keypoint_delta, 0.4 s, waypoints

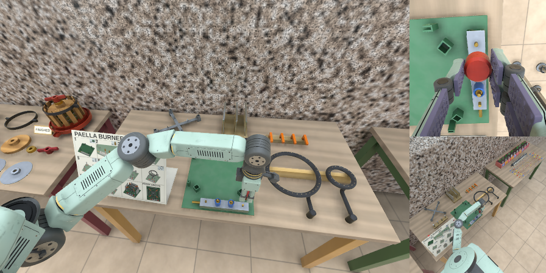R 134 635 319, 1 100 0, -18 0 -98, 30. Base. Camera 785, -2 72 70, 100 3 0

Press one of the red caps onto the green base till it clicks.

R500514500495500471505500530 B500500500
